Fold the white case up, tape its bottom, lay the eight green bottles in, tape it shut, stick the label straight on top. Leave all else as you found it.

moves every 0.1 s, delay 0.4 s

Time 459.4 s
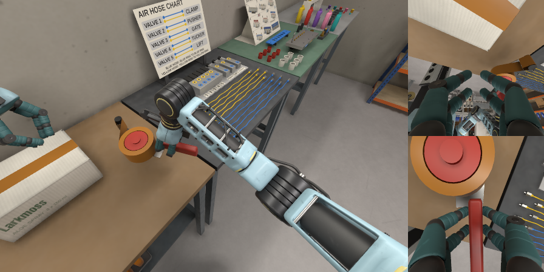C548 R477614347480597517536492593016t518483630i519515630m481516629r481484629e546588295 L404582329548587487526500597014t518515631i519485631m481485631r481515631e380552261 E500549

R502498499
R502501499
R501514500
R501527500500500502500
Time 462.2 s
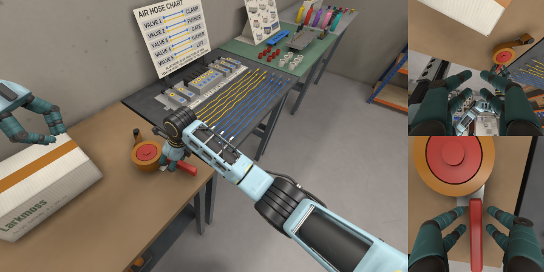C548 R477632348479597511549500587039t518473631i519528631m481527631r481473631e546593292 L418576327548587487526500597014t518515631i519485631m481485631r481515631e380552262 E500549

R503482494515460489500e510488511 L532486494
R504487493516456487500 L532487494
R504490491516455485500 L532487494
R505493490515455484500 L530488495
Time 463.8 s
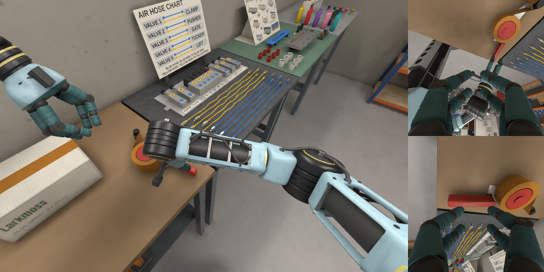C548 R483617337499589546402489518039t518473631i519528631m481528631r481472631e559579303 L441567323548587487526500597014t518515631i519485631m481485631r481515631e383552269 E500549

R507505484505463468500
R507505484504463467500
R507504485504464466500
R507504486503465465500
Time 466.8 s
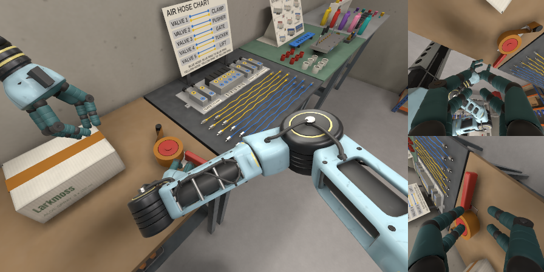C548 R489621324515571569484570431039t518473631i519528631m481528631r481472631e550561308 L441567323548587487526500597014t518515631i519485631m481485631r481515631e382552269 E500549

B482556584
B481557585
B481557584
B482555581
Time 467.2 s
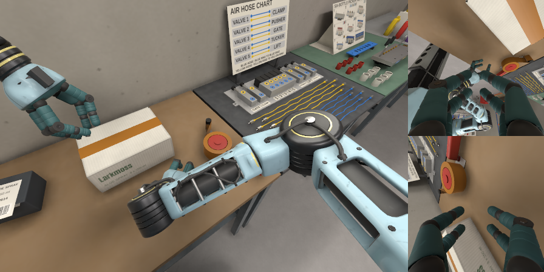C548 R489621323515571569484570431039t518473631i519528631m481528631r481472631e545561308 L441567323548587487526500597014t518515631i519485631m481485631r481515631e378552264 E500549

B483552578
B484548573
B486544566
B488539557
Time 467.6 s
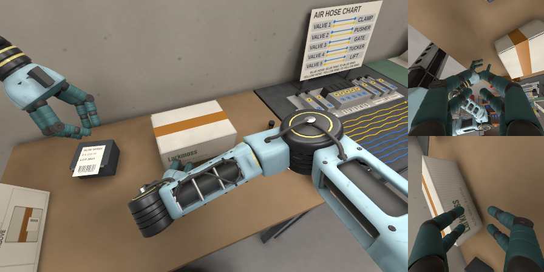C548 R489621323516571569485570431039t518473631i519528631m481528631r481472631e546561308 L441567323549586487526500597014t518515631i519485631m481485631r481515631e379552264 E500549

B490533548
B492526538
B495519527
B497511516
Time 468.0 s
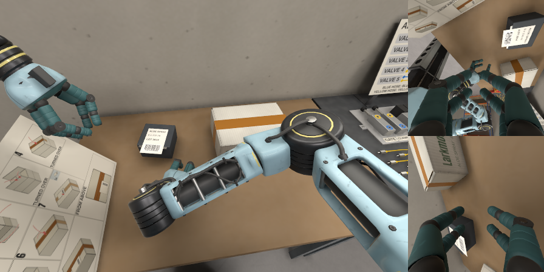C548 R490621324516571569485570431039t518473631i519528631m481528631r481472631e549561308 L442567324549586487526500597014t518515631i519485631m481485631r481515631e381552267 E500549

hold
hold
hold
hold
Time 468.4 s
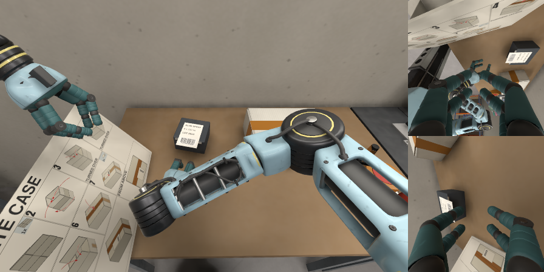C548 R490621324516571569485570431039t518473631i519528631m481528631r481472631e553561308 L442567324549586487526500597014t518515631i519485631m481485631r481515631e384552270 E500549

hold
hold
hold
hold
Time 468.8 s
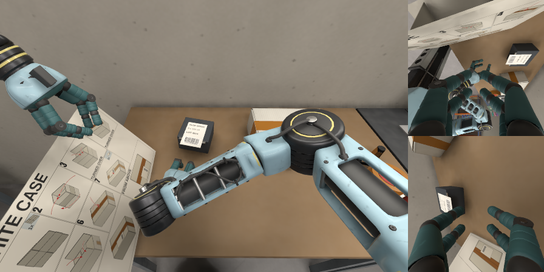C548 R489621324515571569484570431039t518473631i519528631m481528631r481472631e551561308 L442567324548587487526500597014t518515631i519485631m481485631r481515631e383552270 E500549

R502500526
R502500553
R503499575
R504499576
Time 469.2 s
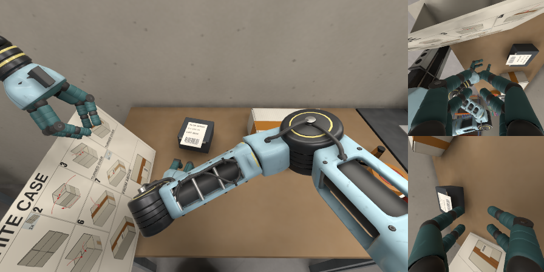C548 R489621324515571569485570431039t518473631i519528631m481528631r481472631e551561308 L441567324548586487526500597014t518515631i519485631m481485631r481515631e383552269 E500549

R504498554501500501500
R503498527501500501500
R501498507
hold
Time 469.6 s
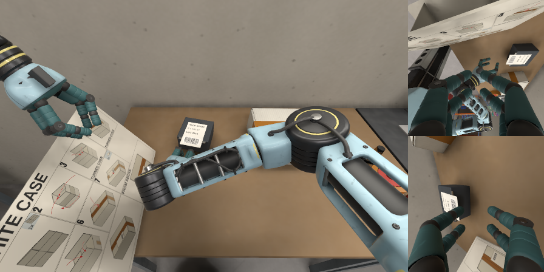C548 R489621341516571568485570430039t518473631i519528631m481528631r481472631e554559309 L441567324548587487526500597014t518515631i519485631m481485631r481515631e383552269 E500549

hold
R504504510
R507507520
R508508525
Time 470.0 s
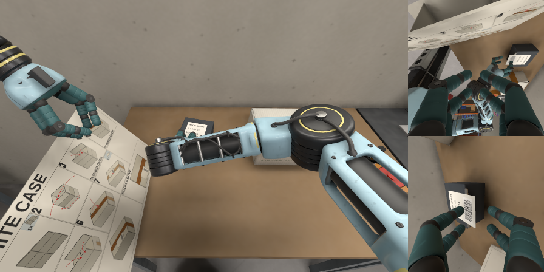C548 R490621352516571569484570431039t518473631i519528631m481528631r481472631e554559309 L441567323548587487526500597014t518515631i519485631m481485631r481515631e383552269 E500549

R507506522
R505503516
R504501510
hold
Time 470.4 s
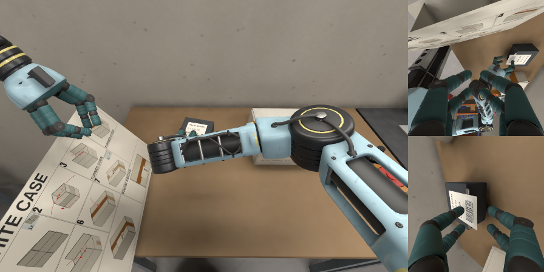C548 R491622356516571569484570431039t518473631i519528631m481528631r481472631e555560309 L441567324548587487526500597014t518515631i519485631m481485631r481515631e383552269 E500549

hold
R501499500
hold
hold
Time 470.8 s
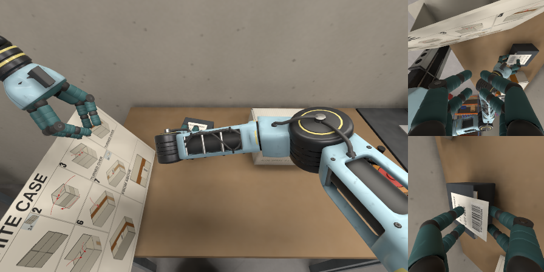C548 R492624362516571569484570431039t518473631i519528631m481528631r481472631e555560309 L441567323548587487526500597014t518515631i519485631m481485631r481515631e383552269 E500549

hold
hold
R501498498t500504500i500496500m500496500r500504500 Lt500511500i500489500m500489500r500511500
hold
R501497498t500504500i500496500m500496500r500504500
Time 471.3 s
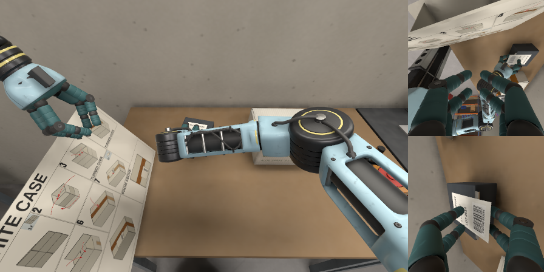C548 R492624362516571569484570431039t518473631i519528631m481528631r481472631e555560309 L441567323548587487526500597014t518515631i519485631m481485631r481515631e383552269 E500549

R501496498t500504500i500496500m500496500r500504500
R501496497t500504500i500496500m500496500r500504500 Lm500498500
R501496497t500504500i500496500m500496500r500504500
R501496497t500504500i500496500m500496500r500504500
R500496498t500504500i500496500m500496500r500504500
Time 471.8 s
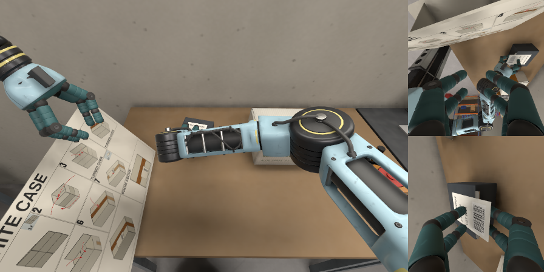C548 R492623362516571569484571431031t518477631i519524631m481524631r481476631e555560309 L441567323548587487526500597034t518525631i519475631m481475631r481525631e383552269 E500549

R500496498t500504500i500496500m500496500r500504500
R501496498t500504500i500496500m500496500r500504500
R501495497t500504500i500496500m500496500r500504500
Rt500504500i500496500m500496500r500504500
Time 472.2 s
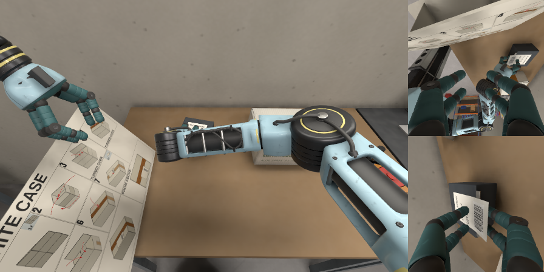C548 R492622361516571569484571431021t518482631i519519631m481519631r481480631e555559309 L441567323548587487526500597035t518526631i519474631m481474631r481526631e383552269 E500549

R501496498t500504500i500496500m500496500r500504500
R501496498t500504500i500496500m500496500r500504500
Rt500504500i500496500m500496500r500504500
Rt500504500i500496500m500496500r500504500
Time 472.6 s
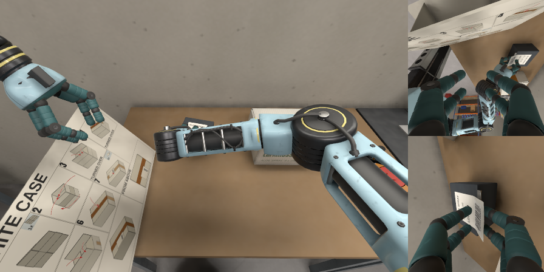C548 R492621361516571569484571431012t518487631i519514631m481515631r481485631e555559309 L441567323548587487526500597035t518526631i519474631m481474631r481526631e383552269 E500549

Rt500504500i500496500m500496500r500504500
Rt500503500i500496500m500496500r500504500
Rt500499500i500496500m500496500r500504500
Rt500504498i500495498m500496498r500504498
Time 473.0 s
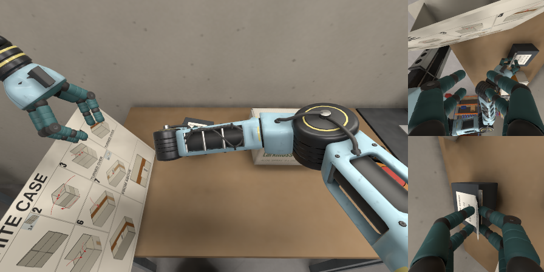C548 R492620361516571569484571431002t518492631i519510631m481510631r481489631e556558309 L441567323548587487526500597035t518526631i519474631m481474631r481526631e383552269 E500549

Rt500512494i500484492m500484492r500516492
R501499499t500520489i500474483m500474483r500526483 L501500498500499501500
R500496497t500521487i500471480m500471480r500528480 L504502495499495504500
R500492495t500520488r500527481 L508505492497491507500
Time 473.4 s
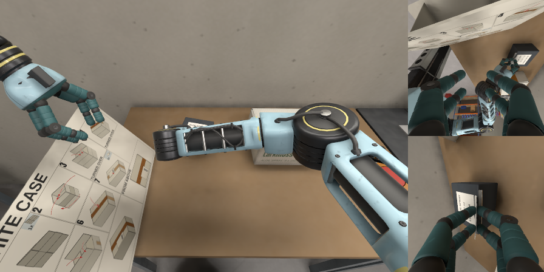C548 R492620361516571569484571431000t518493631i519507631m481507631r481493631e556558309 L441567324548587487526500597035t518526631i519474631m481474631r481526631e383552269 E500549

R499485490 L511507490496488510500
R498478486 L512508489496486511500
R497470482e502484501 L512508489496486511500
R497464480e501480501 L512508489497486510500e502498505
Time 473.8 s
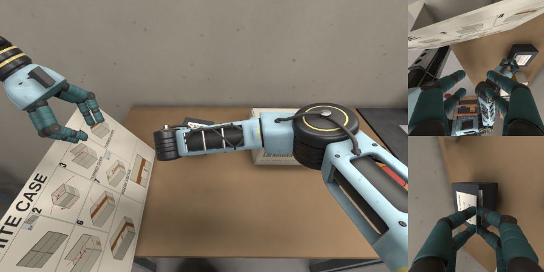C548 R492619360516571569484571431000t518496630i519506630m481505630r481495630e556558309 L442568323547588488523501597035t518526631i519474631m481474631r481526631e383552269 E500549

R496457478 L512508490497486510500
R496454479500501501500 L512509490498486510500
R498461485498508510500 L512507490498487509500
R500473491496515520500 L511508489498487509500
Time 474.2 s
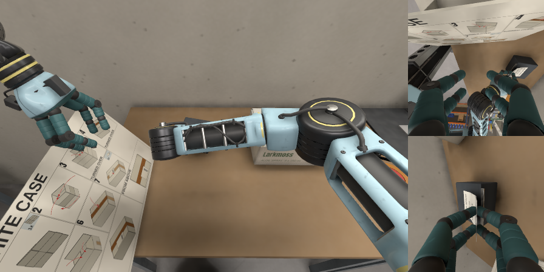C548 R491613357515571569484571431000t518496630i519506630m481505630r481495630e556555309 L445571320538592490508507599035t518526631i519474631m481474631r481526631e383551269 E500549

R502484496495521527500 L511508489498487509500
R501488497494523530500 L512508490499486509500
R502489497493524529500 L512508490500486509500
R501489497492525529500 L511508490500487509500
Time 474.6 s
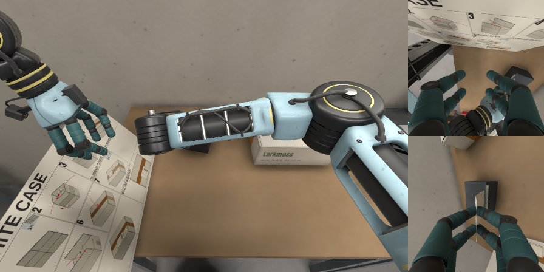C548 R490597350514572567477569431000t518496630i519506630m481505630r481495630e559548310 L449574317528596493489511599035t518526631i519474631m481474631r481526631e384551272 E500549

R501489496491525528500 L511508490500487508500
R501490495491526527500 L511508490500487508500
R501491495490526526500 L511508490500486508500
R501492494488527525500e507510499 L511508490501486508500
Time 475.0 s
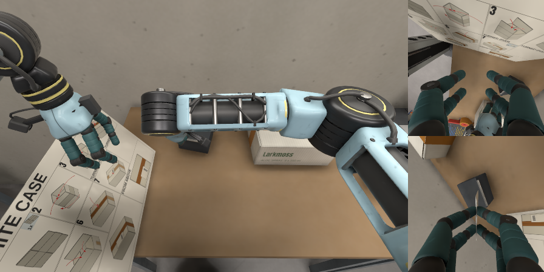C548 R489593349505581559438549438000t518496630i519506630m481505630r481495630e563552310 L452577314518598496471509595035t518526631i519474631m481474631r481526631e385551274 E500549

R501492494487528524500 L510507490501486508500
R501493493486528523500 L510507491502487508500
R501493493486528521500 L507504494
R502494494485528521500 L504502496501496503500
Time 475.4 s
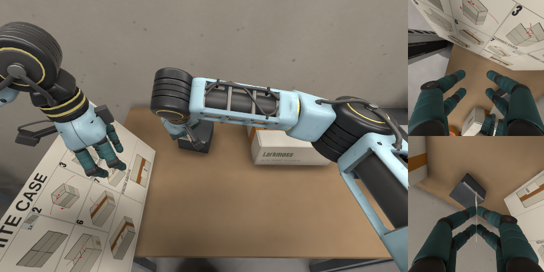C548 R489590347494587549411518459000t518496630i519506630m481505630r481495630e567557310 L455580311509600498455506589035t518526631i519474631m481474631r481526631e388551278 E500549

R501494493484529520500 L502500498
R501494493483529519500
R500494492482529517500
R500495492481529516500
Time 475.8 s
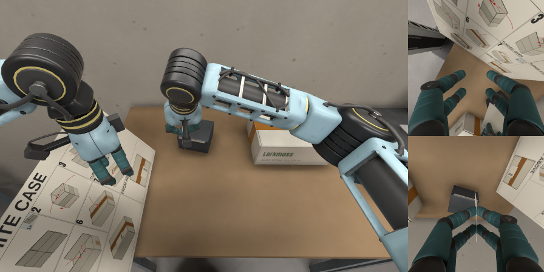C548 R489587345485591537401487491000t518496630i519506630m481505630r481495630e569560309 L458582308500600500444500583035t518526631i519474631m481474631r481526631e390551282 E500549

R500495492481529515500
R501496492480529514500
R501495492479529513500
R501496491478529512500
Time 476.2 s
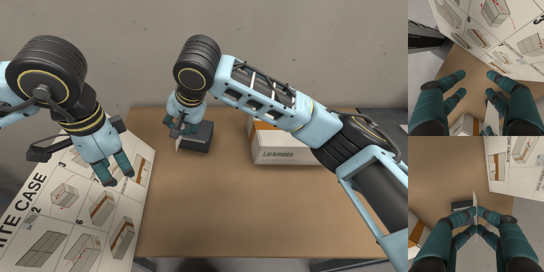C548 R488586343476593527408469525000t518496630i519506630m481505630r481495630e569564308 L458582308500600501443500582035t518526631i519474631m481474631r481526631e390551282 E500549

R500496491477529511500
R500496491477529509500
R500496491476529508500t500518489i500471479r500526482
R500496491475529506500
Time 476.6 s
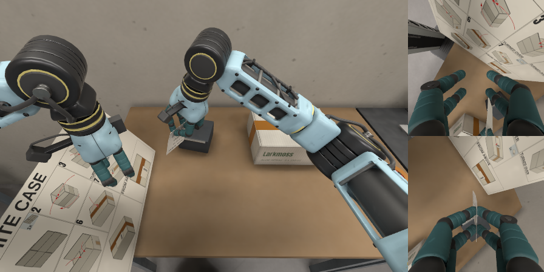C548 R488584340467593514429466562000t518496630i519506630m481505630r481495630e569568307 L458582308500600500443500582035t518526631i519474631m481474631r481526631e390551282 E500549

R500497491474528506500e498507497
R501497492474528505500e504500499
R501497492473527504500e506499499
R501496492473527502500
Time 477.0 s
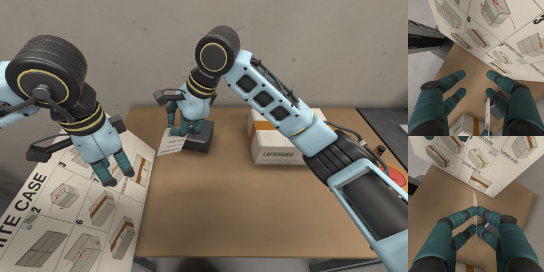C548 R488583337458591500464484592000t518496630i519506630m481505630r481495630e568573306 L458582308500600500443500582035t518526631i519474631m481474631r481526631e390551282 E500549

R501496491472526501500
R500496492471525500500
R500496492470525499500
R500496492470524498500
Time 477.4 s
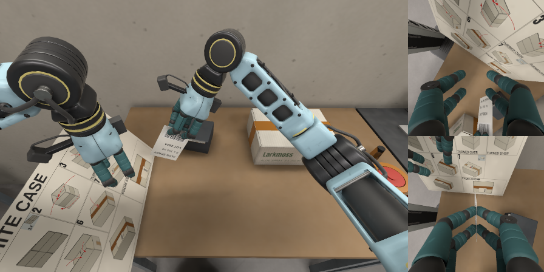C548 R487582334451586486496513599000t518496630i519506630m481505630r481495630e569575305 L458583308500600501443500582035t518526631i519474631m481474631r481526631e390551282 E500549

R500496492470523496500
R500496492470523495500e503499501
R500496493469522494500e505497501
R501496494471520494500
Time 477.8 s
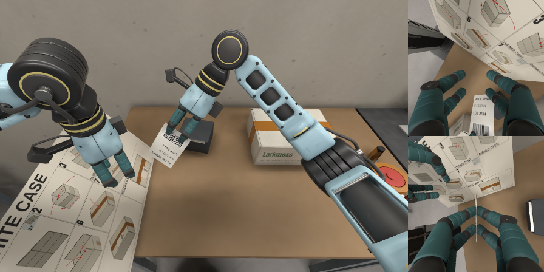C548 R487581331445579473525546585000t518496630i519506630m481505630r481495630e568577304 L458583308500600500443500582035t518526631i519474631m481474631r481526631e390551282 E500549

R501496495479514496500
R501498497
hold
hold
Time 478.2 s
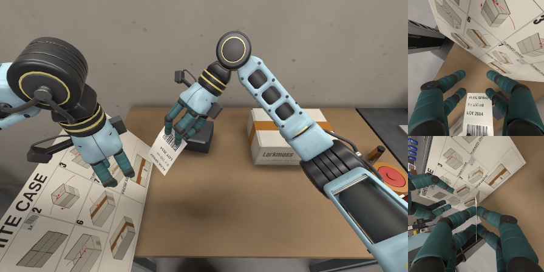C548 R486579329441571461548570553000t518496630i519506630m481505630r481495630e569577304 L458582308500600500443500582035t518526631i519474631m481474631r481526631e390551282 E500549

hold
B504498493
B511495481
B520491467
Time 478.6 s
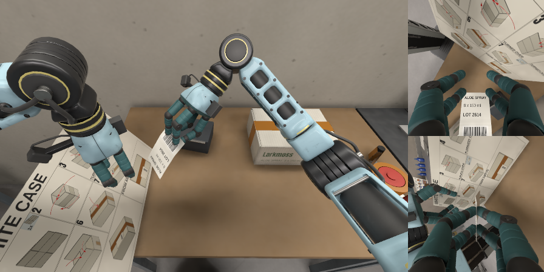C548 R486579328439567457555574538000t518496630i519506630m481505630r481495630e569577304 L458583308500600500443500582035t518526631i519474631m481474631r481526631e390551282 E500549

B528487454
B534483442
B539480432
B543478426
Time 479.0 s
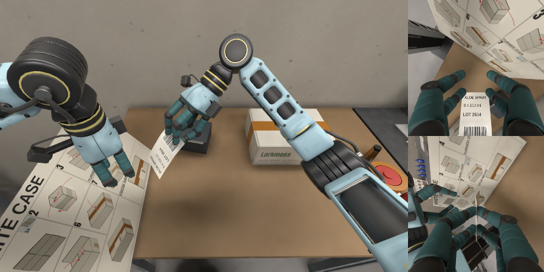C548 R487579328439567458555574539000t518496630i519506630m481505630r481495630e571577306 L458582309500600501443499582035t518526631i519474631m481474631r481526631e393551287 E500549

B546476422
B546475420
B545476421
B543478426
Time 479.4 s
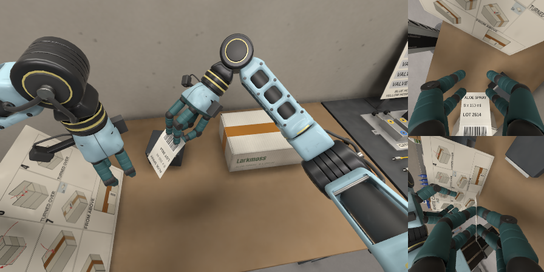C548 R487579328439567457555574538000t518496630i519506630m481505630r481495630e573577304 L458583308500600500443500582035t518526631i519474631m481474631r481526631e393551288 E500549

L501499497500500500500 B540480432
B534483441
B528486452
B520490466
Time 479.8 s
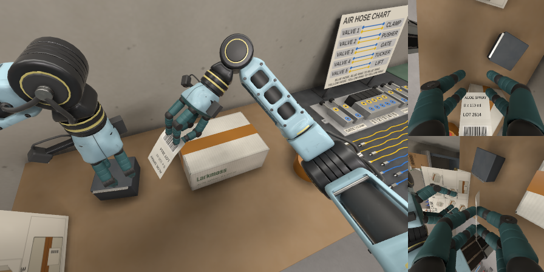C548 R487579328439567457555574538000t518496630i519506630m481505630r481495630e572577304 L458583308500600500443500582035t518526631i519474631m481474631r481526631e392551286 E500549

B512494480
hold
hold
L498499498
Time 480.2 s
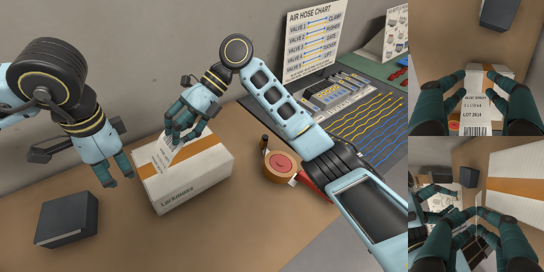C548 R486579327439567457554575538000t518496630i519506630m481505630r481495630e570577303 L458583307500600500443500582035t518526631i519474631m481474631r481526631e390551283 E500549

hold
hold
hold
hold
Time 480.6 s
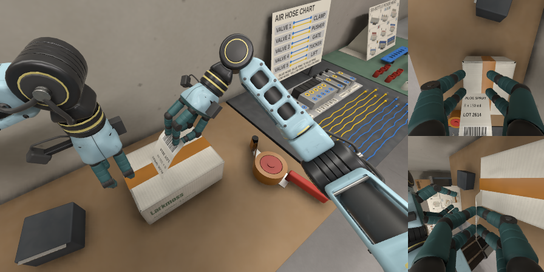C548 R486579327439567458554574539000t518496630i519506630m481505630r481495630e569578303 L458582307500600500443500582035t518526631i519474631m481474631r481526631e389551281 E500549

hold
R504516497t500518490m500471479r500526483 L504499498
R507533498 L507501499e503495505
R509546500 L512511503e505495507
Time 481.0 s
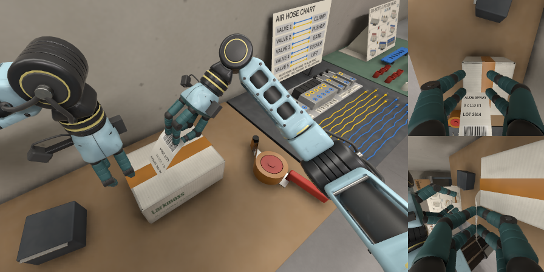C548 R486579328439567457555574538000t518496630i519506630m481505630r481495630e569577304 L458583308500600500443500582035t518526631i519474631m481474631r481526631e390551282 E500549

R509547502 L515521506
R509541504 L518528509
R510535505 L519529511
R511528506 L522528514
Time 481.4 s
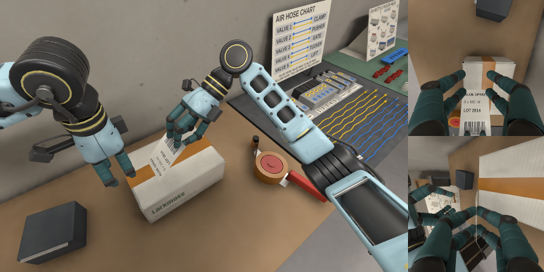C548 R488585328439567457555574539000t518496630i519506630m481505630r481495630e571582302 L459583308500600500443500582035t518526631i519474631m481474631r481526631e391550283 E500549

R511526505 L524527515
R510523505 L525527515
R509522505 L524526514
R508518504 L522523513
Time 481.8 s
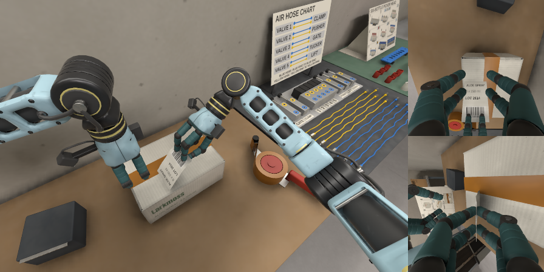C548 R490600329439567457554575538000t518496630i519506630m481505630r481495630e573587298 L465592312500600500443500582035t518526631i519474631m481474631r481526631e395553288 E500549

R506514503 L519520510
R504509501 L513512506
L506506502
L502501500
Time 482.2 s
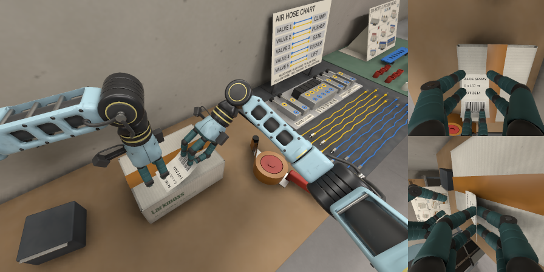C548 R493607331439567457554575538000t518496630i519506630m481505630r481495630e574588297 L472600317500600499443500582035t518526631i519474631m481474631r481526631e400556293 E500549

hold
hold
hold
R502498499500501500500 L505505502
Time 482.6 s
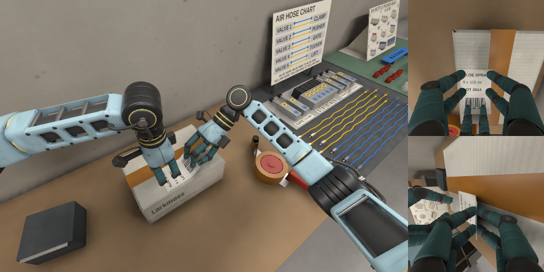C548 R495611332439567457554575539000t518496630i519506630m481505630r481495630e575589296 L477606320500600500443500582035t518526631i519474631m481474631r481526631e405558296 E500549

L509510504500501500500
L510514505
R502499499500501499500 L509514504
L505514502
L503514500
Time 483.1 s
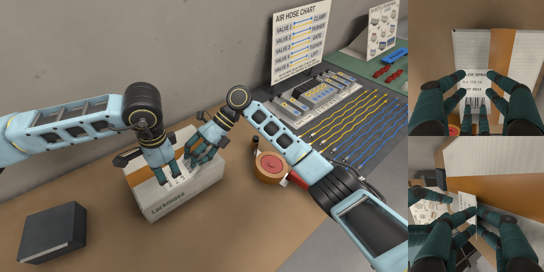C548 R495611332439567458555575538000t518495630i519506630m481505630r481495630e575589296 L477607321500600500443500582035t518526631i519474631m481474631r481526631e406559297 E500549

L501513500
R502498499 L501511499
L501509499
hold
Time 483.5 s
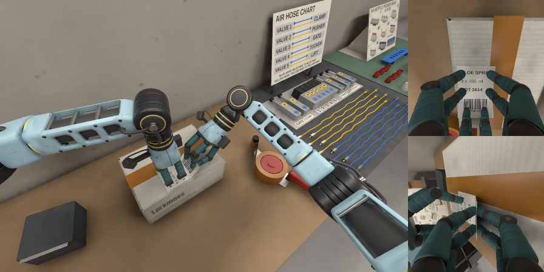C548 R495611332439567458556574538000t518495630i519506630m481505630r481495630e575589296 L480612322500600500444500583035t518526631i519474631m481474631r481526631e408561297 E500549

hold
R501500500
Li500499501
Lt500500501m500499501
